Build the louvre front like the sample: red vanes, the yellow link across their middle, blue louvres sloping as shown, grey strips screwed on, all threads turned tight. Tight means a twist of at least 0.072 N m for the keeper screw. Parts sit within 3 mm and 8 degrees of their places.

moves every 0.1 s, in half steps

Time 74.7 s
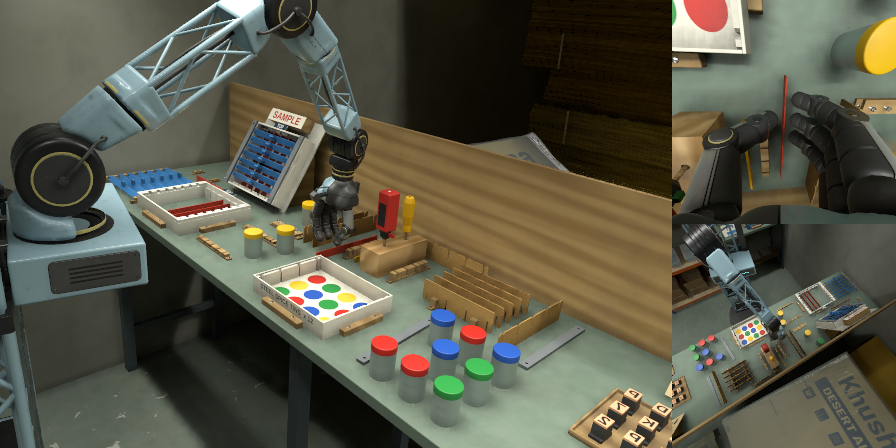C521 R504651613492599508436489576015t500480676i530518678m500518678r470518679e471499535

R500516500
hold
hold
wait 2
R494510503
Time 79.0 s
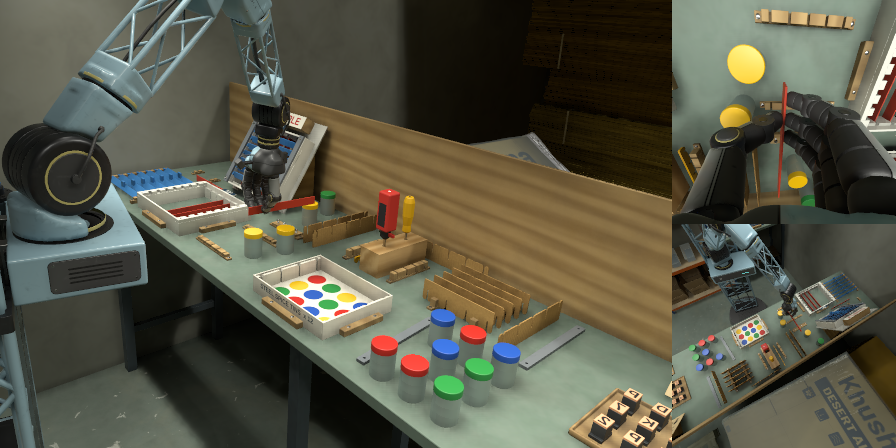C521 R450636628493599507436490576000t500488676i530509678m500509678r470509678e442481546

R399500541
R400500543
R400498545500500500500
R402498549
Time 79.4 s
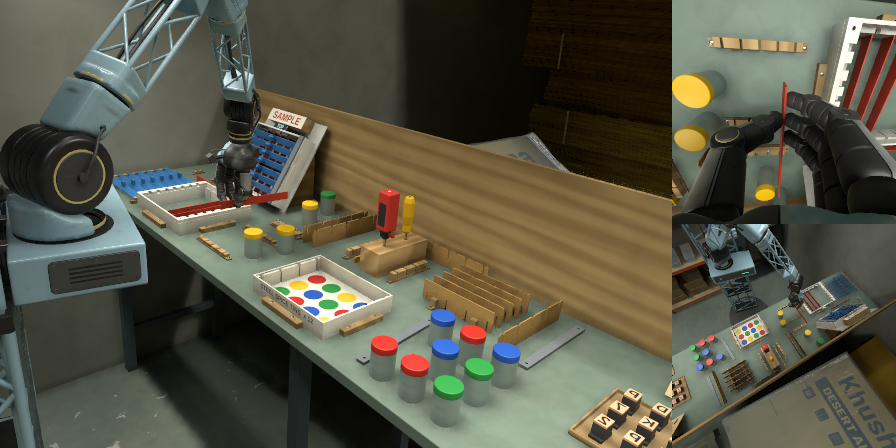C521 R429636638492600506435491575000t500488676i530509678m500509678r470509678e431482554

R402500551
R404500551e442514543
R404498553498500500500
R405498555
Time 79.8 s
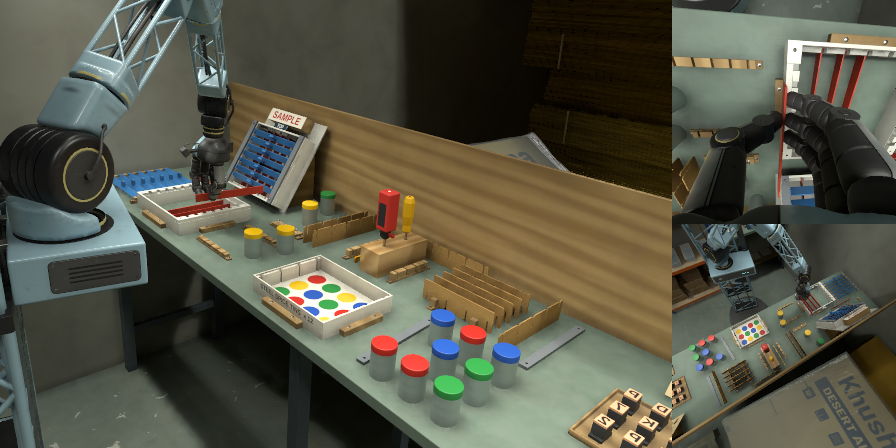C521 R408636649492600505435491576000t500488676i530509678m500509678r470509678e419485563

R407500559
R409500559
R411500560500498502500
R411500562
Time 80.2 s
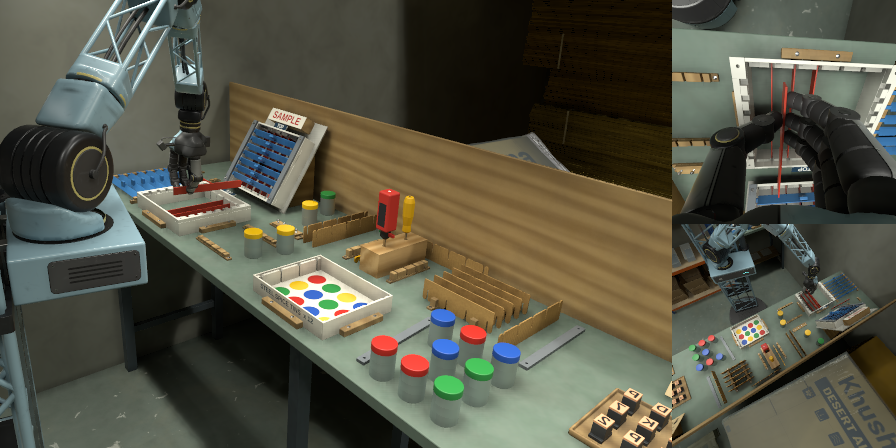C521 R388636662492600504435492575000t500488676i530509678m500509678r470509678e409491572

R413498564
R417500562500500500500
R432514550
R453528536
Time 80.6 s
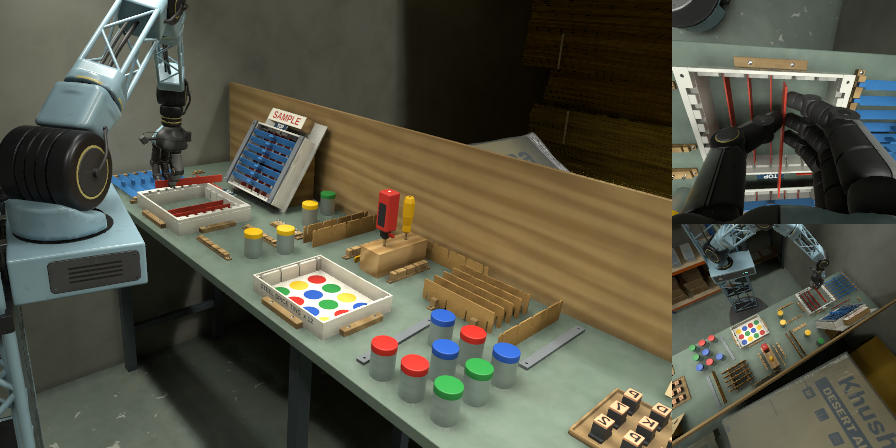C521 R371637675492600503434493575000t500488676i530509678m500509678r470509678e399500581

R478532518
R495528507
R502516500
hold
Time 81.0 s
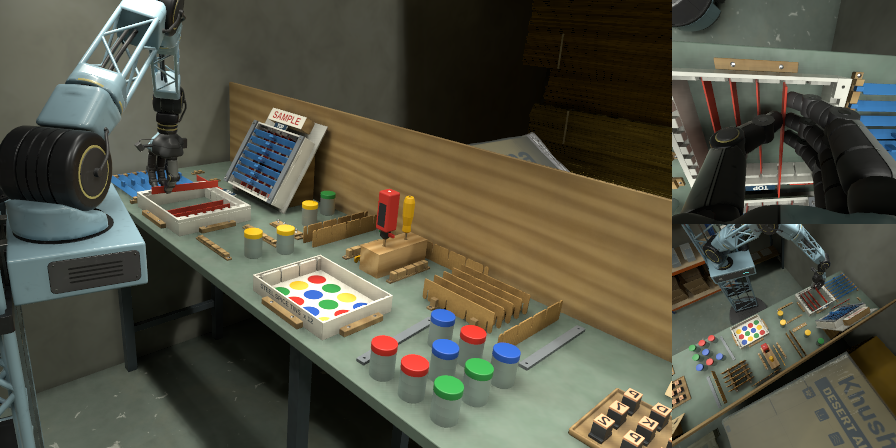C521 R368643677492600503434492575000t500488676i530509678m500509678r470509678e397505584

hold
hold
R502500500
hold
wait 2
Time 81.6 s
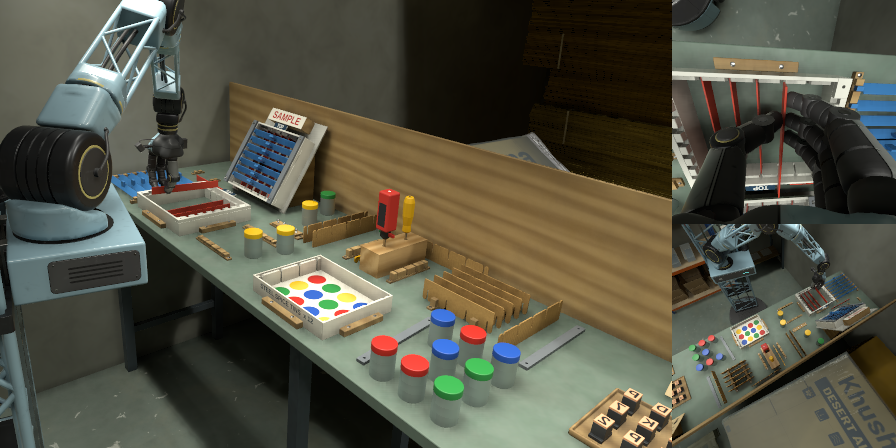C521 R368643677492600503434492575000t500488676i530509678m500509678r470509678e397505584

R500506500498500502500
R500514502
R500516502
R500512500
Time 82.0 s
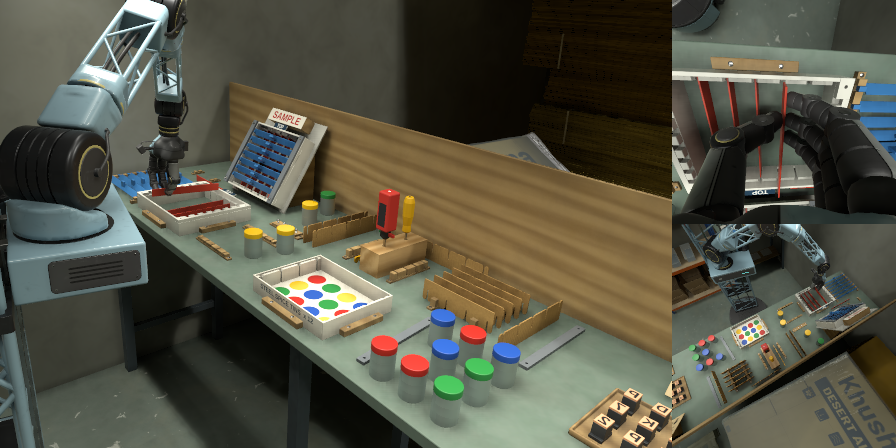C521 R368645677491600502435492575000t500488676i530509678m500509678r470509678e398507585

R502510500
R502512502
R500514500
R500514498502500500500
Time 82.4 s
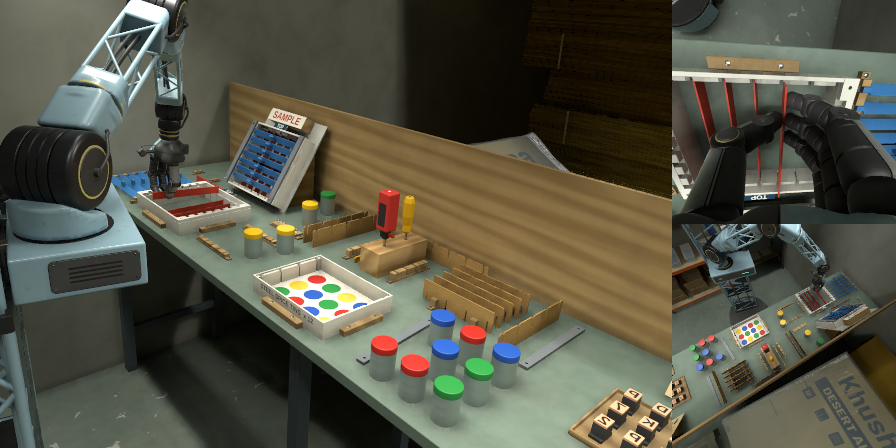C521 R369648678491600502435492575000t500488676i530509678m500509678r470509678e398508586

R500518498504500498500
R498522496504500496500
R496530496506500495500
R498534498504500496500
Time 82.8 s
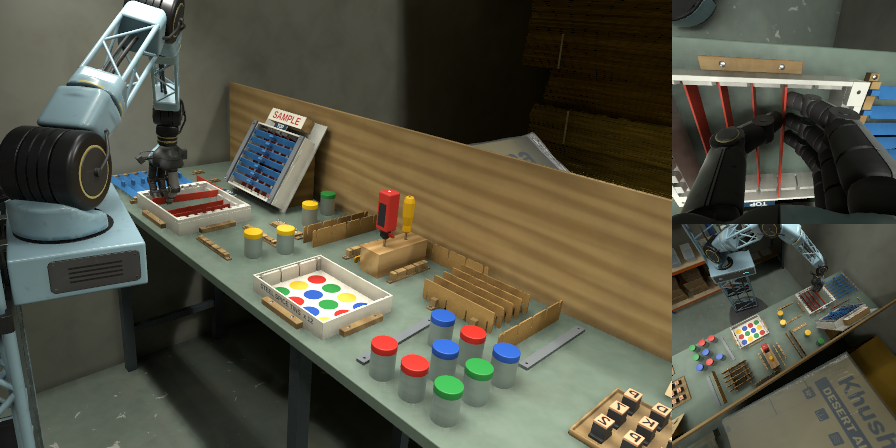C521 R368653677493600505434491575000t500488676i530509678m500509678r470509678e396510587

R500534498
R500530498502500498500t500513494i500494498
R500516498
hold
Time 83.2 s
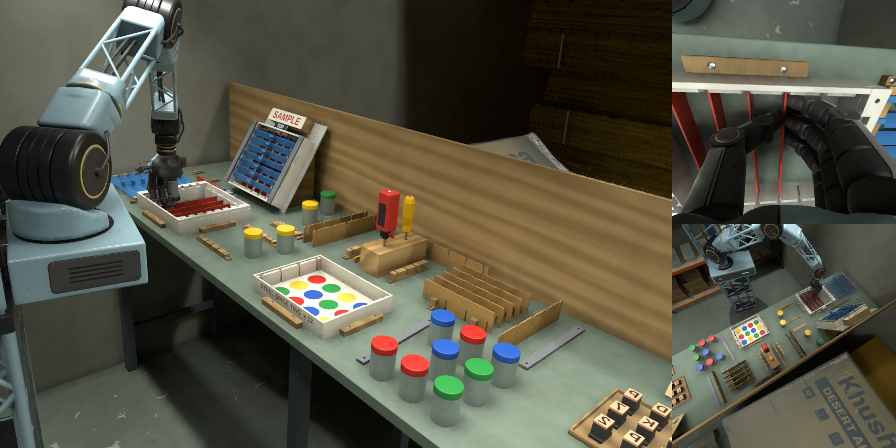C521 R368659677495600506434492575000t500488675i530509678m500509678r470509678e394512589

hold
hold
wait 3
Rt500507497i500497499m500497499r500496498
Rt500501500i500499500m500499500r500499500
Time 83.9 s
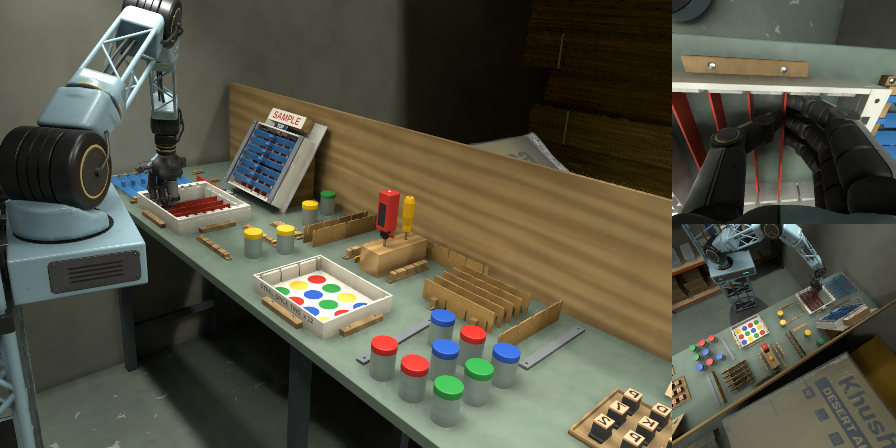C521 R368659677495600507434492575000t500487676i530509678m500509678r470509678e394512589

R500498498t500499500i500501500m500501500r500501500
hold
Rt500499500i500501500m500501500r500501500
Ri500501500m500502500r500501500
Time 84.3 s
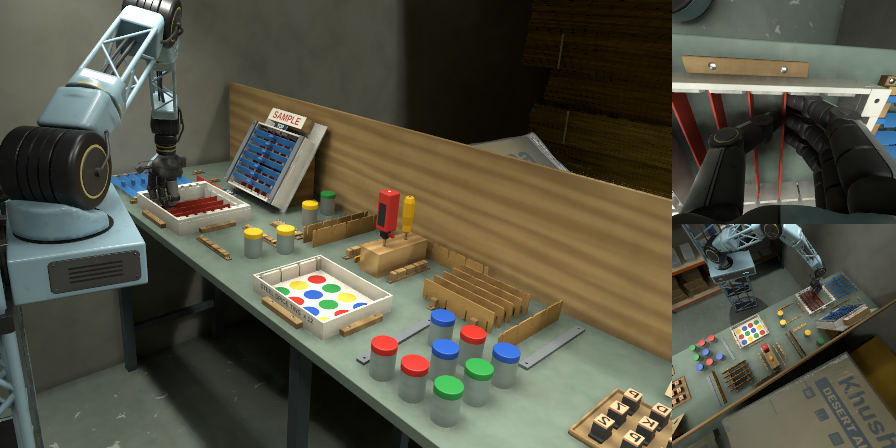C521 R368659677495600507434492575002t500485676i530511678m500511678r470510679e394512589

R500498500t500495500i500506500m500505500r500505500
Rt500490499i500510499m500508499r500510499
Rt500488500i500512500m500511500r500512500
Rt500488500i500512500m500512500r500512500
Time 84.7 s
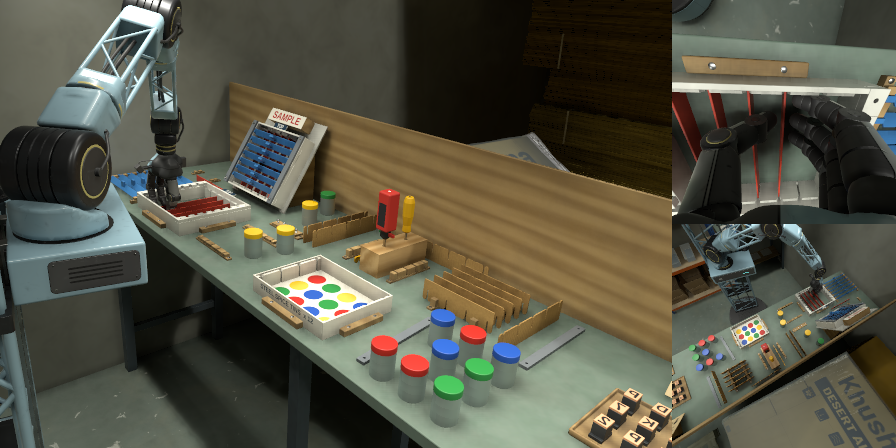C521 R368659677495600507434492575020t500476676i530521678m500520678r470520678e394512589

Rt500488500i500511500m500512500r500512500
Rt500487500i500511500m500512500r500512500
Rt500483500i500512500m500512500r500512500
Rt500478500i500512500m500512500r500512500
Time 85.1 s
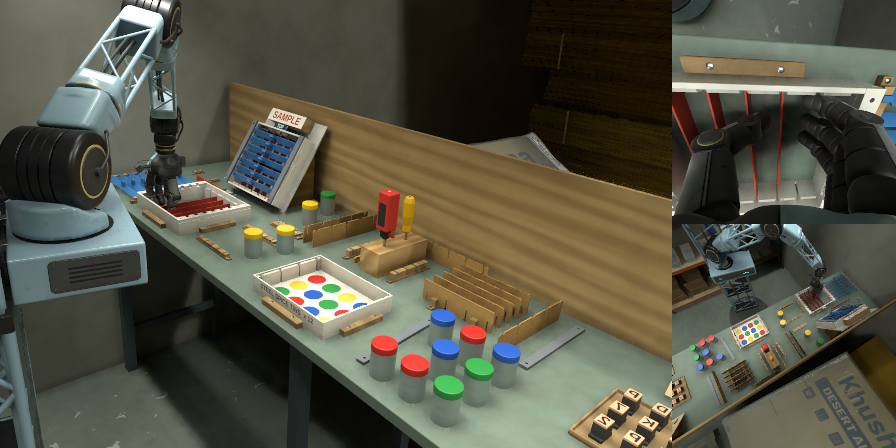C521 R367658678495600507434491575042t500469674i530534678m500534678r470534678e394512589

Rt500472500i500512500m500512500r500512500
Rt500467500i500514500m500512500r500512500
R509506491498500500500t500462499i500516499m500512500r500512499
R511508489t500457498i500519499m500512500r500512500
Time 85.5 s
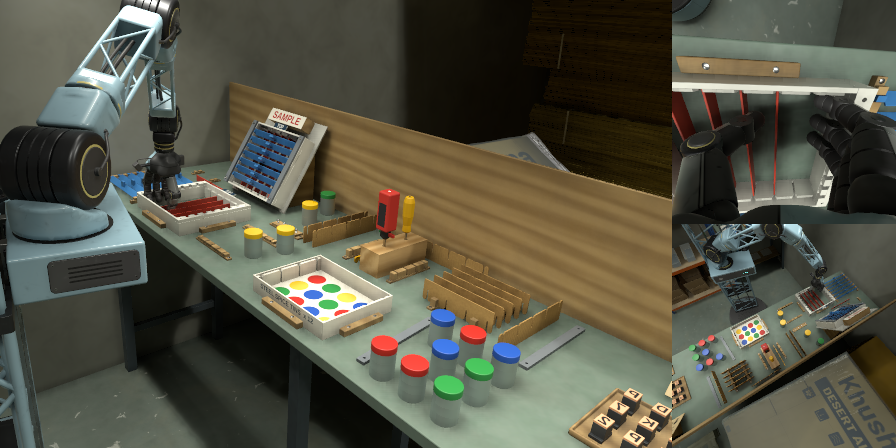C521 R366657679495600507434492575065t500460673i530550678m500548678r470549678e393512589

Rt500454497i500517499m500509500
Rt500452496i500515499r500506500
R517512486t500449496i500514499m500506500r500506500
Rt500448495i500514499
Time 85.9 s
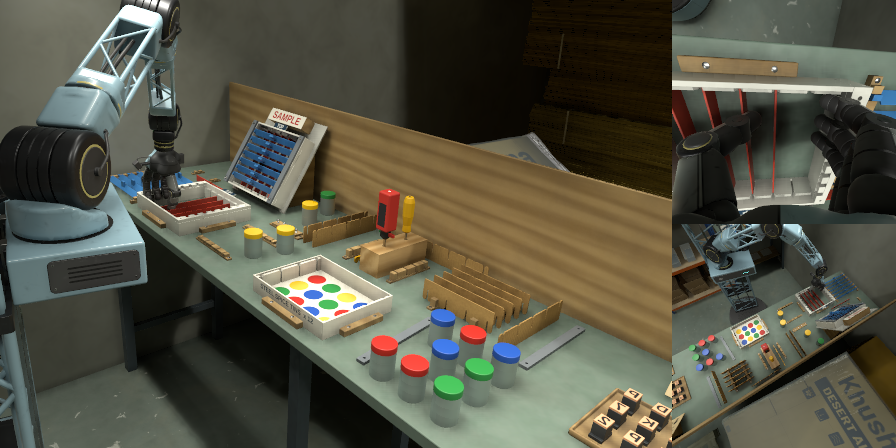C521 R366656679494600507434491574075t500456674i530555678m500554678r470554678e393512589

R515518485t500447494m500505500r500505499
Rt500447494
R516520482t500447493r500505499
hold
Rt500448493m500505500
Rr500506500
Ri500513499
Rm500505500
Rm500506500r500506500
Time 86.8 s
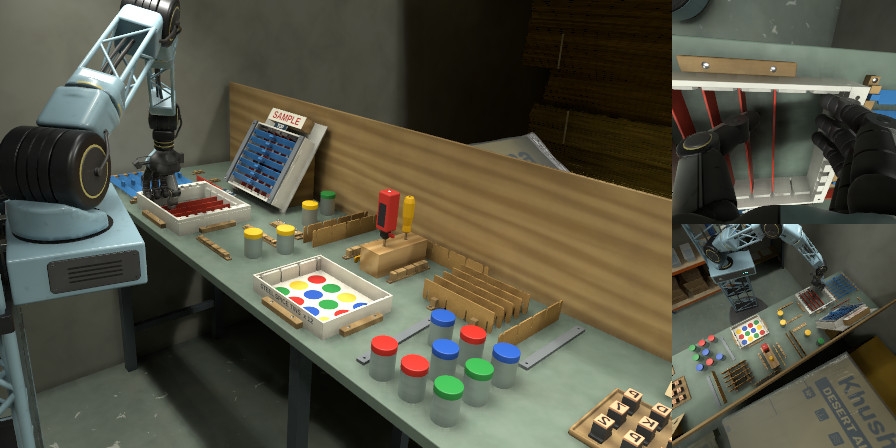C521 R366656679494600507434490574076t500455674i530555678m500555678r470554678e394512588

hold
Rr500506500
Rr500507500
hold
Rm500506499
Ri500512500
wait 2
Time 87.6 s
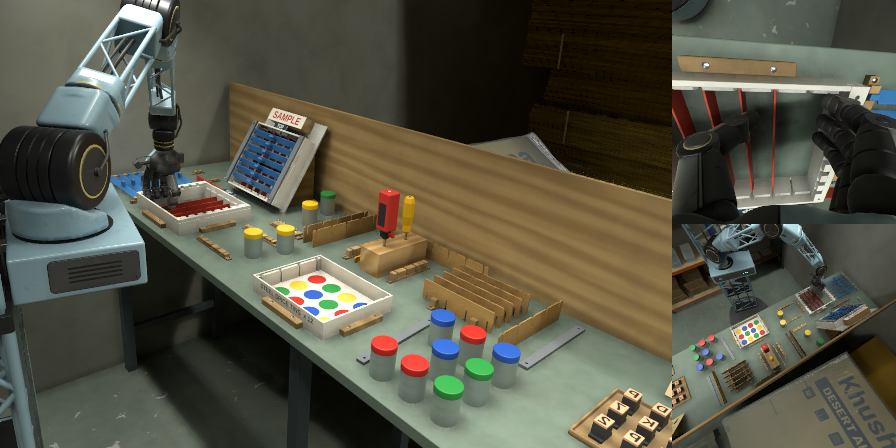C521 R366656679494600508434490574077t500455674i530556679m500555678r470555678e394511588

hold
Ri500512499
hold
hold
hold
Rr500507500
Ri500511498
Rm500506500
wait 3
Rr500507499
hold
R519514484
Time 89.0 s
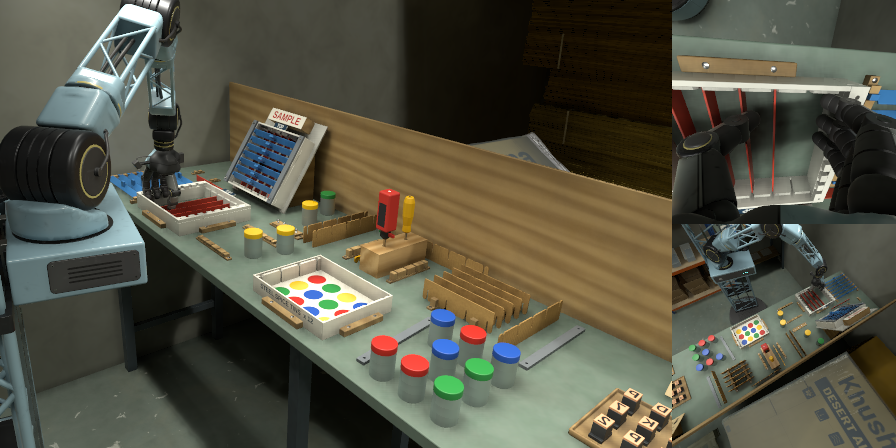C521 R366656679494600508434490574077t500455674i530556678m500555678r470555678e394511588

R519502484
R519478484
R518452482i500507500m500502500
R525428488500504500500t500485497i500498500m500497500r500497500
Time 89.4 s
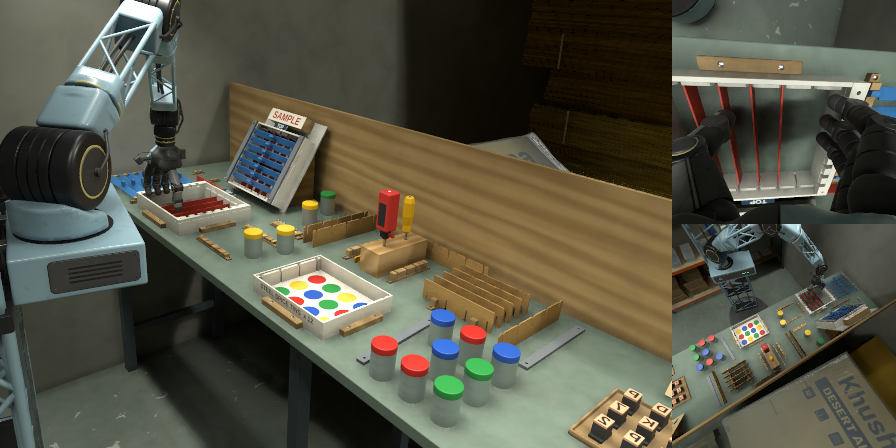C521 R369650677495600506434492575124t500414671i530565677m500560678r470562678e395507586

R533410487500506500500t500522504i500492501m500495500r500495500
R556430479500512498500t500531506i500491501r500494501
R584462470500518498500t500525504
R599488467502522498500
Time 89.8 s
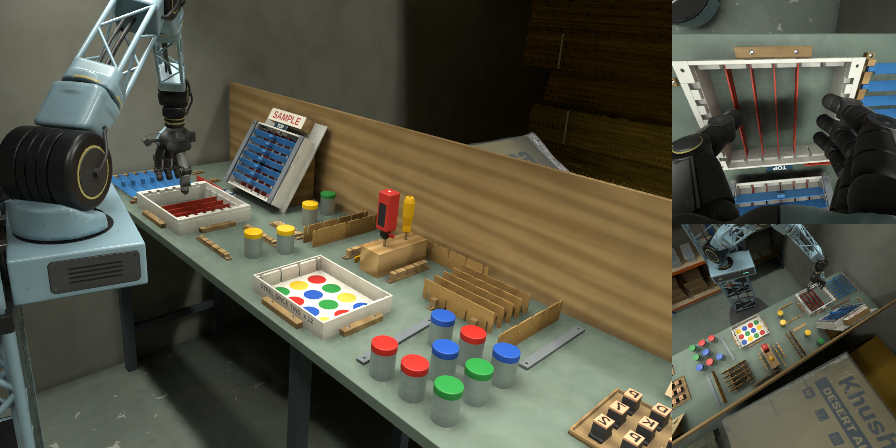C521 R380636673496600507441492580098t500436675i530557678m500556678r470556678e400496578

R607498466502524496500t500507501i500498500r500499500
R607500464500524496500
R607500464500522496500t500502500
R607500464502522498500
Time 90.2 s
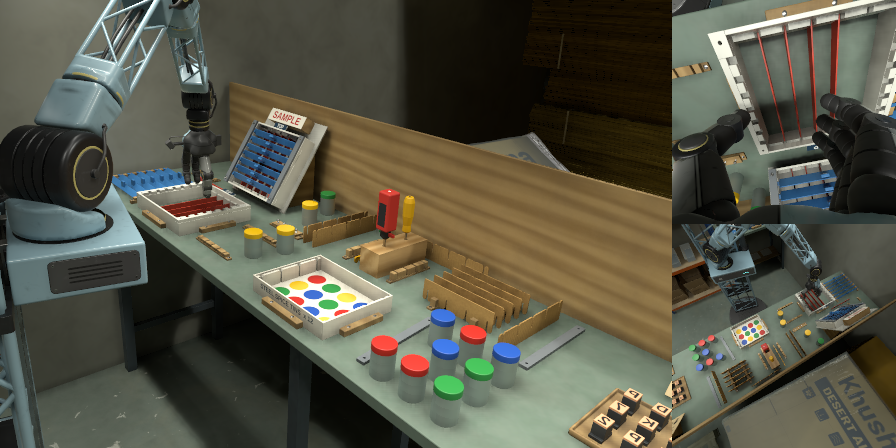C521 R403636666500600509455492589091t500442676i530556678m500556678r470555678e407490572

R607500464502524498500
R605500464502524496500
R603502464502522496500
R605500464502522496500
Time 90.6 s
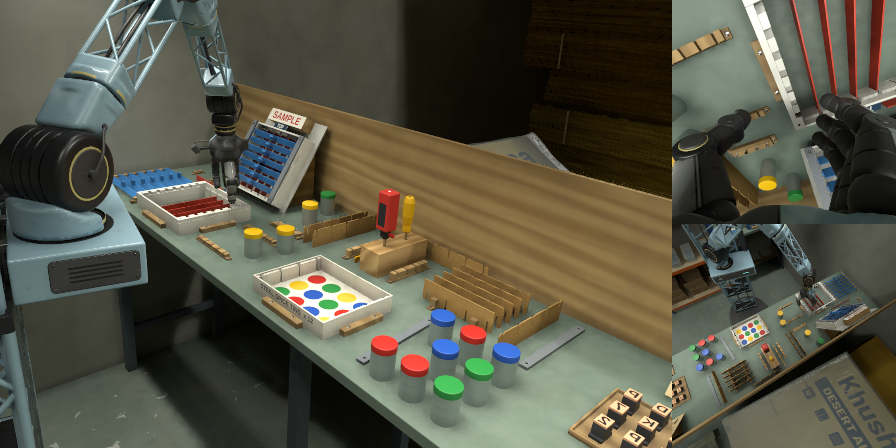C521 R425636658503599510471491595091t500442676i530556678m500556678r470555678e414487567

R607500462502522496500
R605500464504522498500
R605500464504524498500
R607500464502524496500
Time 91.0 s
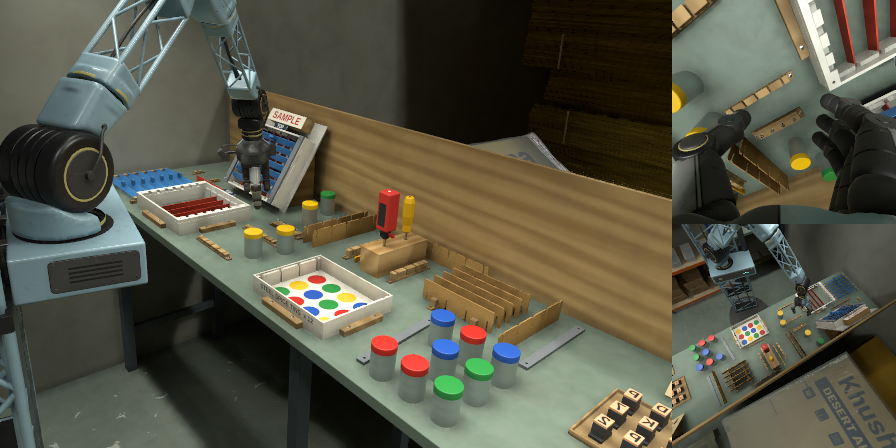C521 R448636650507599512487489599091t500442676i530556678m500556678r470555678e422485563

R605500464502522496500
R603500464504522498500
R607500464504524498500
R605500464504524498500
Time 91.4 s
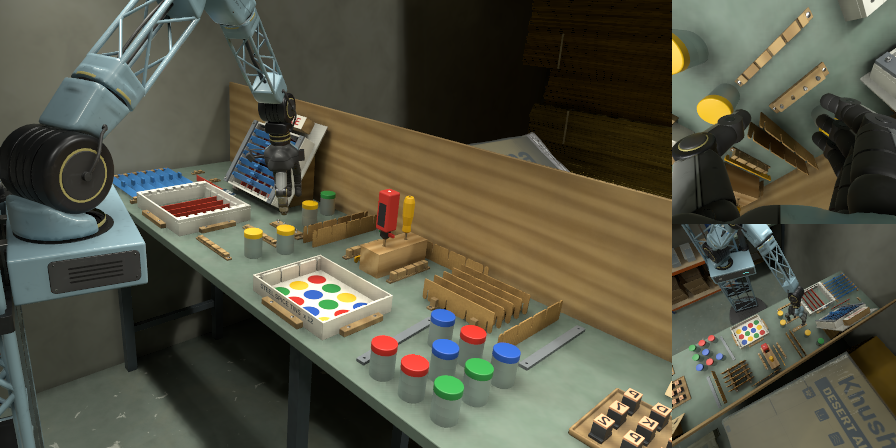C521 R471636643511599512504487599091t500442676i530556678m500556678r470555678e430486559

R603500466504522496500
R605500464504522496500
R607500464504522498500
R607500464504522498500e535512491
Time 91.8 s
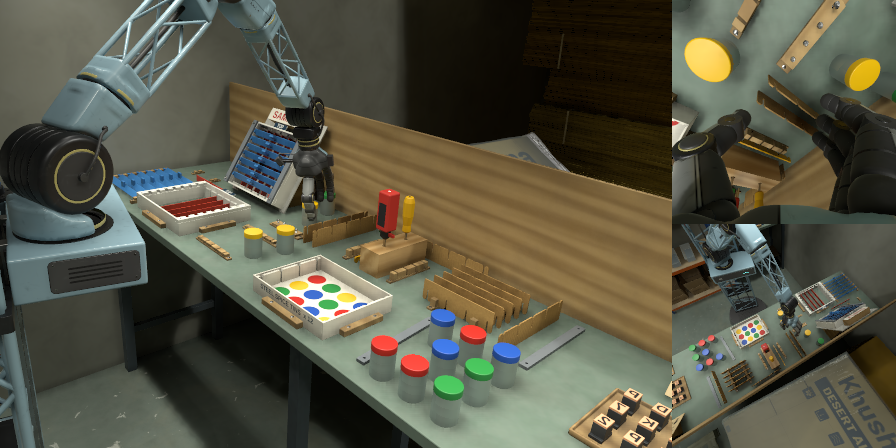C521 R493636635515598513520485597091t500442676i530556678m500556678r470555678e438487556

R605500464504522498500
R603500464506522495500
R605500464506524497500
R605500464506524497500
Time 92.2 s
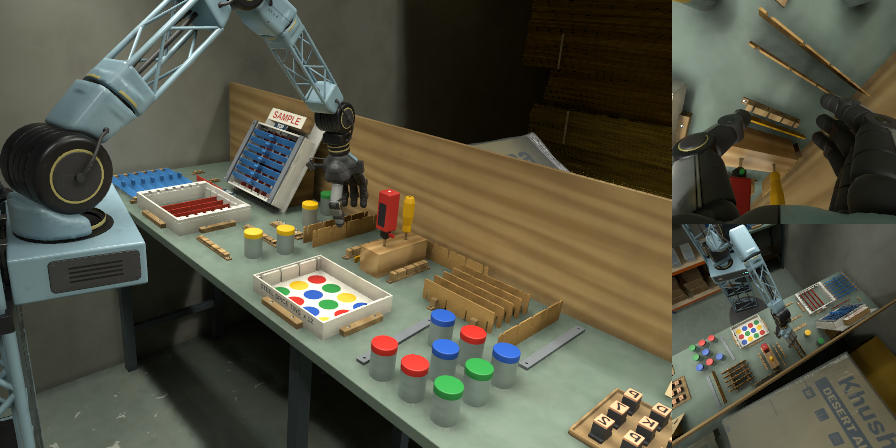C521 R516636628518597513536481591091t500442676i530556678m500556678r470555678e447491554

R603506464504522498500
R584524470504518498500
R551548483504510498500
R522558494502504498500
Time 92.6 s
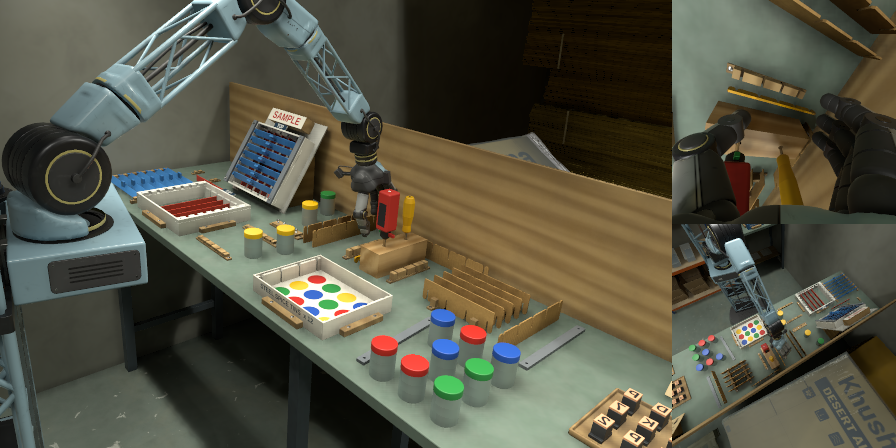C521 R533641622521597513548478585091t500442676i530556678m500556678r470555678e456498553

R504548500
R498526500
R498510498
hold
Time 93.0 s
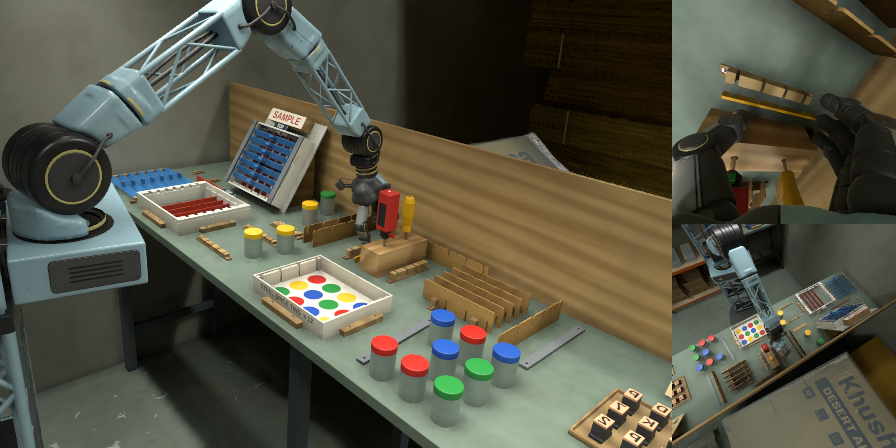C521 R534648622522597513548478585091t500442676i530556678m500556678r470555678e458502555

hold
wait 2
R496510502
R494518503
R496520502
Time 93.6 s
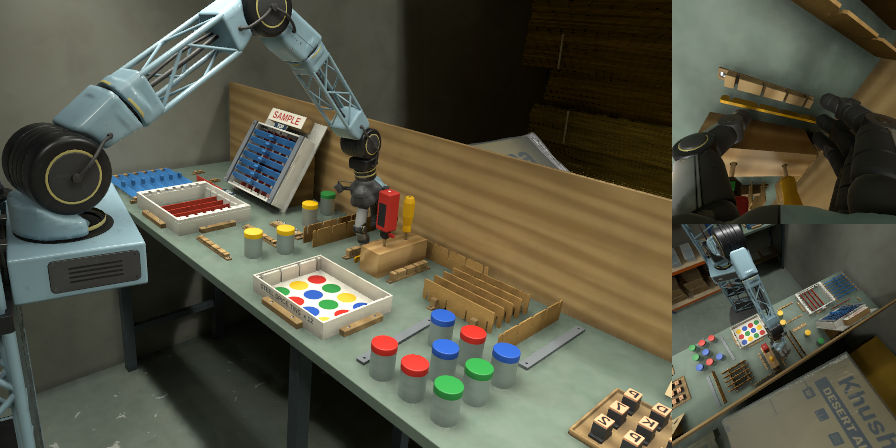C521 R533650622522597513548478585091t500442676i530556678m500556678r470555678e458503555

R498516500
R498516500
R500518500
R500516500
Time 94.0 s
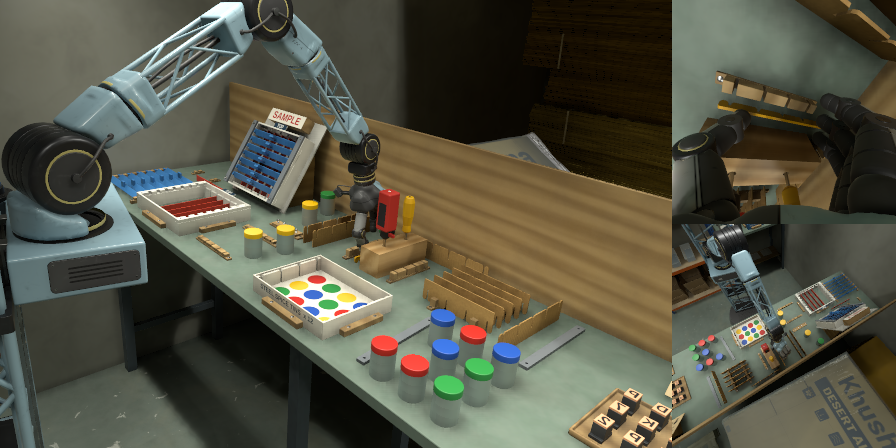C521 R533653622522597513548478585090t500442676i530556678m500556678r470555678e458505557

R500514498
R500516500
hold
R502514500
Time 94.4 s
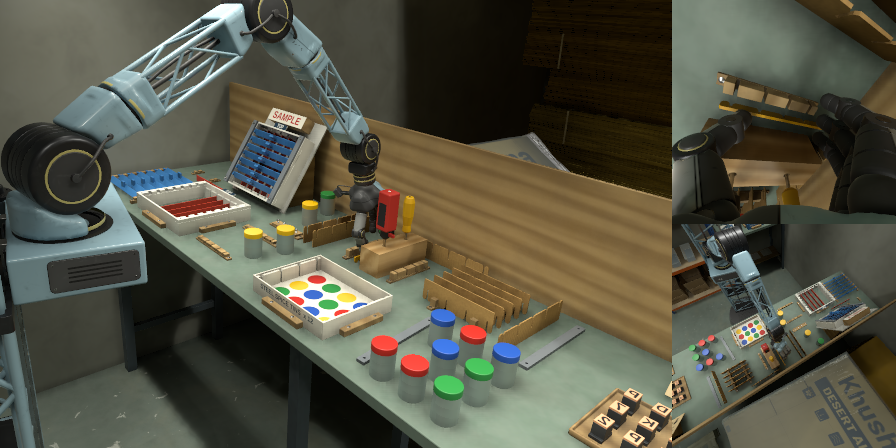C521 R533654622521597511548480585089t500444675i530556678m500556678r470555678e458506557

hold
R502512496t500498501
R493512491
R482512482t500497501
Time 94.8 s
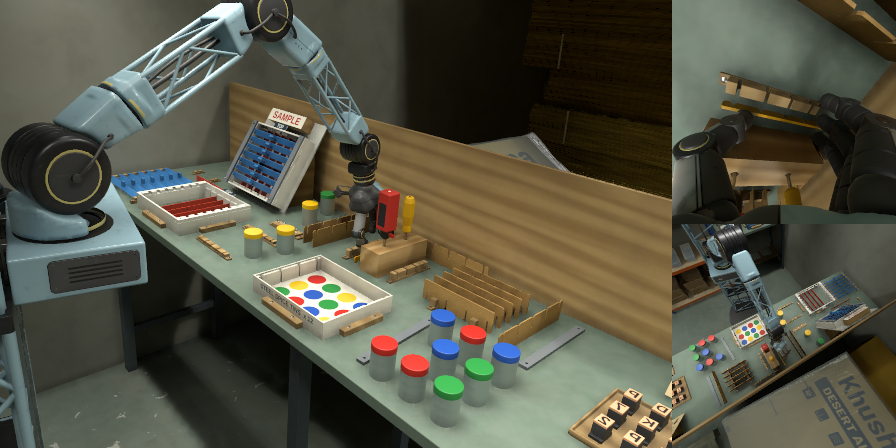C521 R532654621521597512548480585086t500447676i530556678m500556678r470555678e458505557

R471512471
R464512461t500493501
R462512457t500491500
R462514457t500489500
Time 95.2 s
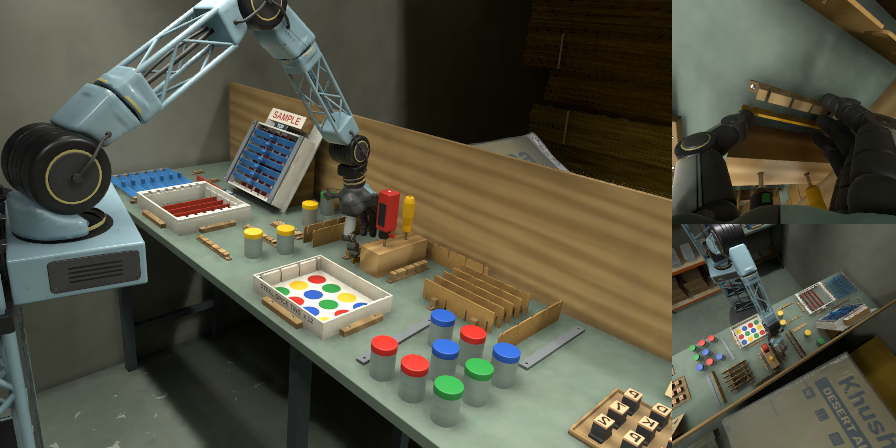C521 R525654614521597512548479585088t500445676i530556678m500556678r470555678e455499555

R462514457t500489500
R464504461t500496500
R469496469t500502500
R478498478t500504500
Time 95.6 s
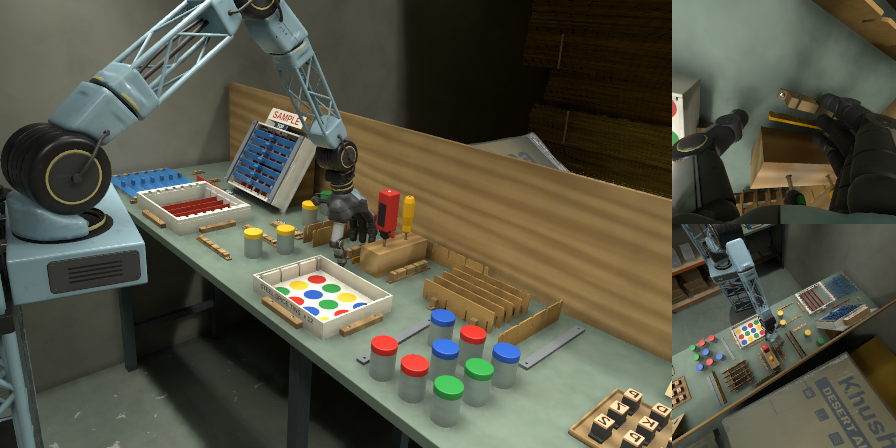C521 R518655607522597513548477585094t500439676i530556678m500556678r470555678e453495552

R491502489
R498500496
hold
R500500500
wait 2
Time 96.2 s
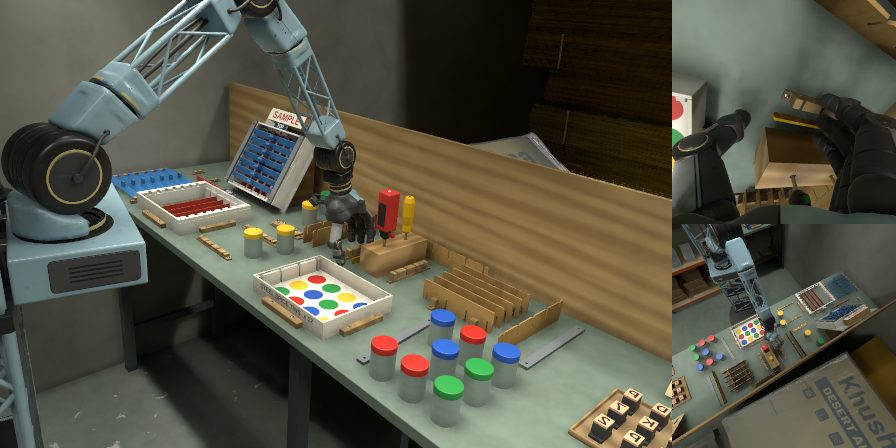C521 R517655606522597513548478585091t500442676i530556678m500556678r470555678e452494552

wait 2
R500490500t500503500i500497500m500496500r500497500
R502480502t500506500i500493500m500493500r500495500
R515476515502502496500t500509500i500495500m500495500
R535482529503504494500t500504500i500495500m500495500r500495500
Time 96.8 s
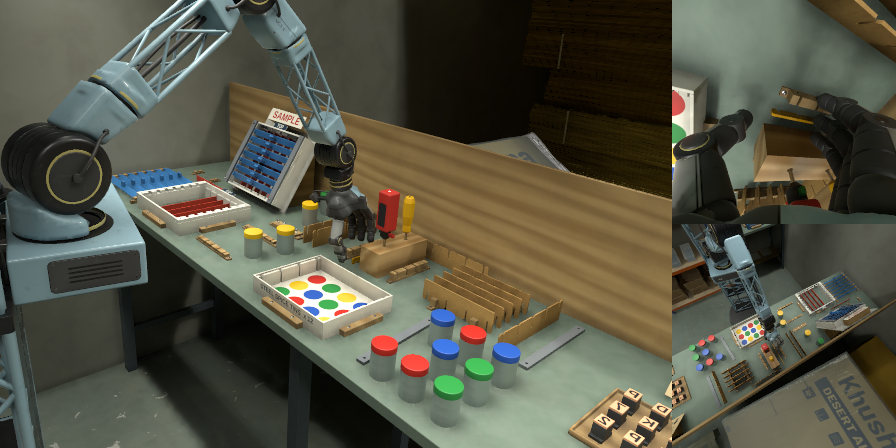C521 R518652607523596513548477585082t500446676i530551678m500551678r470551678e451492551

R548490542503506492500t500504500i500495500m500495500r500495500
R557494547503506490500t500504500r500495500
R552496543503506490500i500499500m500499500r500499500
R544496538501504492500t500501500i500499500m500499500r500499500
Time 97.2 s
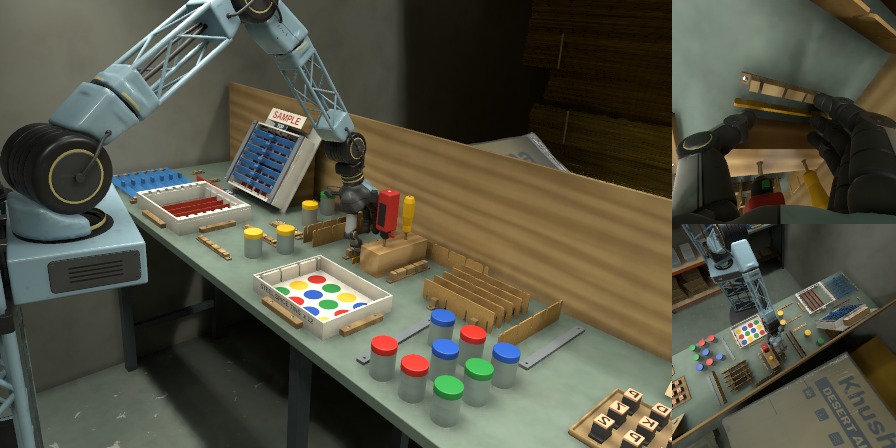C521 R529650616529595514550472582073t500451676i530547678m500547678r470547678e451498557

R530498525501504494500t500501500
R520498518t500506500i500497500m500497500r500496500
R509498507502500496500t500501500i500499500m500499500r500499500
R504498502
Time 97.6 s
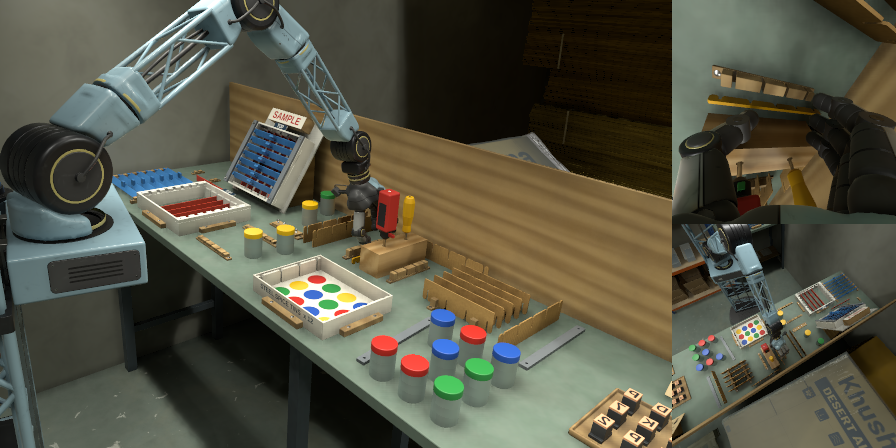C521 R534650620532594514550470581069t500454676i530545678m500545678r470545678e450501560

hold
R500500500
hold
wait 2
R500506500
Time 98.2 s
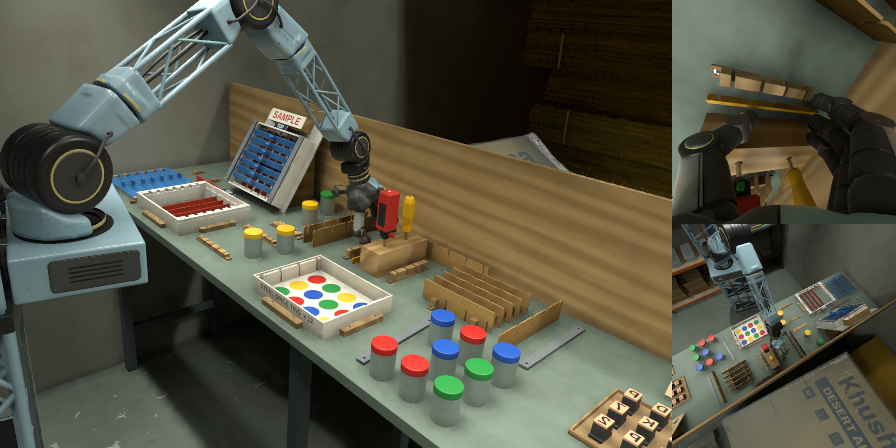C521 R534650620533593515550470581070t500452676i530545678m500545678r470546678e450501560

R500512500
R500514500
R500512498500502502500
R500512498
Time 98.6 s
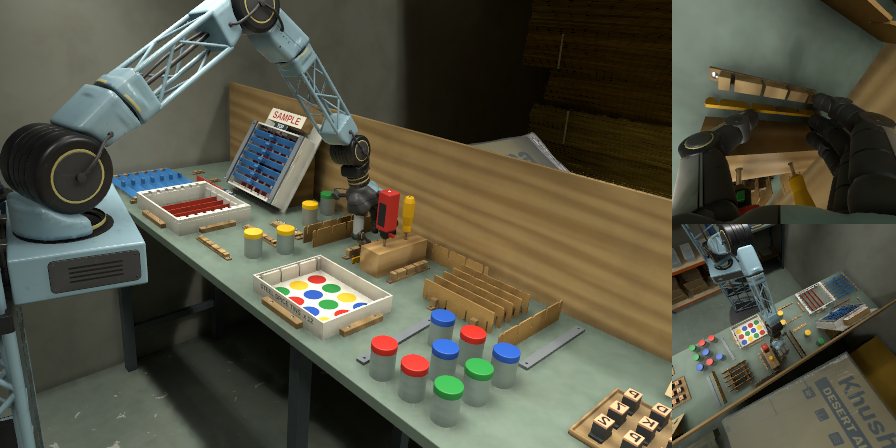C521 R534652620533593514551470581070t500452676i530546678m500545678r470546678e451502561

R500512498
hold
hold
R500510500
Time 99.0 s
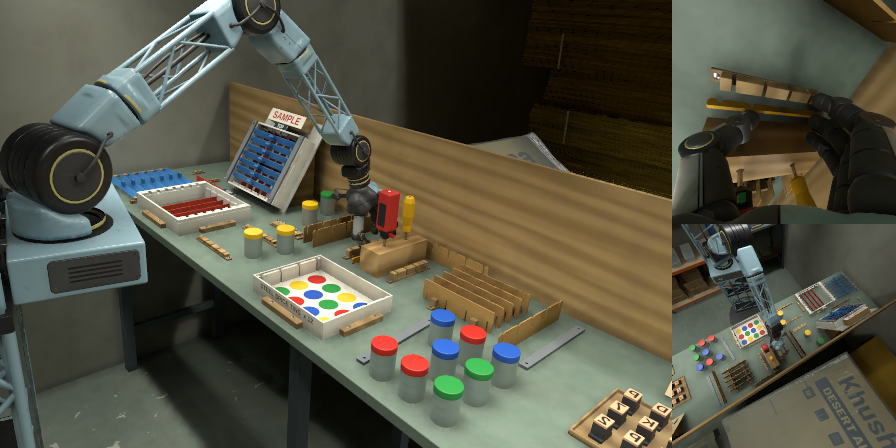C521 R534653620532594514551471581068t500454676i530546678m500545678r470546678e451503561

Rt500497500
hold
R493510495t500497501
R487510489t500496501
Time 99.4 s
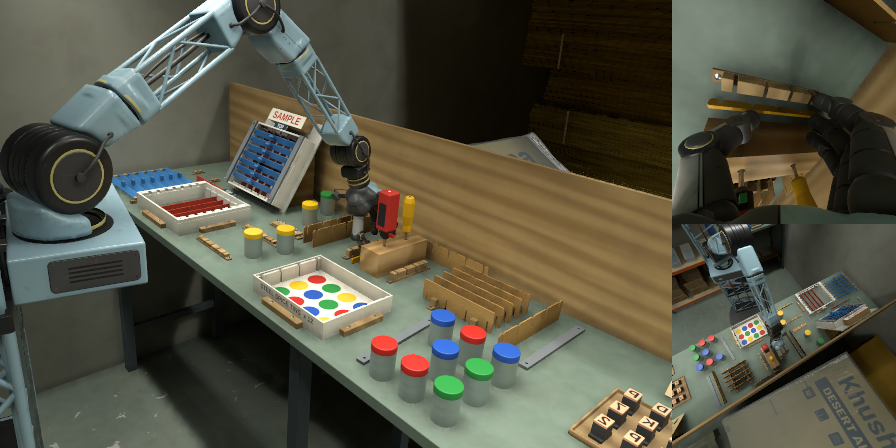C521 R534653619532594514551471581067t500456675i530546678m500545678r470546678e451503561

R483508486
R483508486t500493501
R485508485
R487508487t500492502
